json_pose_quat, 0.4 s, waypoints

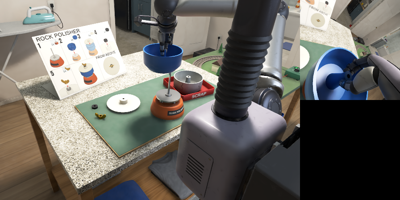R 453 -179 1173, 0 0 -100, 67 -75 0, 15, tips 12 24 104, 20 52 105, 5 52 105, -8 36 46. Base. Camera -136 346 1471, 66 -53 -54, -61 -79 3
{"arm": {"position": [0.453, -0.179, 1.173], "rotation": [0.000, -0.934, -0.357, -0.001], "gripper": 0.015, "thumb": [0.012, 0.024, 0.104], "index": [0.020, 0.052, 0.105], "middle": [0.005, 0.052, 0.105], "ring": [-0.008, 0.036, 0.046]}, "base": [0.000, 0.000, 0.000]}

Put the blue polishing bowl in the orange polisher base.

{"arm": {"position": [0.455, -0.229, 1.159], "rotation": [-0.002, -0.935, -0.356, 0.000], "gripper": 0.000, "thumb": [0.014, 0.040, 0.099], "index": [0.018, 0.044, 0.103], "middle": [0.004, 0.045, 0.102], "ring": [-0.008, 0.035, 0.047]}}
